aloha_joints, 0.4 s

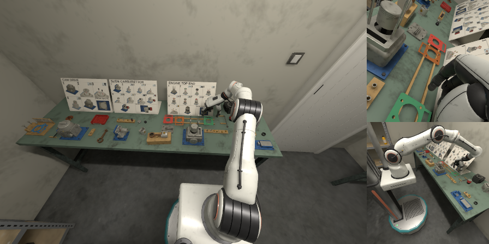R joints 13 63 52 11 90 -139, 750 -27 884, -1 -1 -100, 6 100 -1, 67, tips 22 6 176, 22 127 178, 8 62 105, -14 57 94, -30 55 85. Torso joints 571. Base. Head 3 49. Camera 20 160 1634, 65 3 -76, 5 -100 0
[0.222, 1.098, 0.913, 0.186, 1.567, -2.425, 0.49, 0.022, 0.006, 0.176, 0.022, 0.127, 0.178, 0.008, 0.062, 0.105, -0.014, 0.057, 0.094, -0.030, 0.055, 0.085, 0.571, 0.000, 0.000, 0.000, 0.053, 0.862]

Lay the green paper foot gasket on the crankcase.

[0.221, 1.113, 0.906, 0.185, 1.566, -2.435, 0.50, 0.022, 0.006, 0.176, 0.022, 0.127, 0.178, 0.008, 0.062, 0.105, -0.014, 0.057, 0.094, -0.030, 0.055, 0.086, 0.571, 0.000, 0.000, 0.000, 0.053, 0.862]
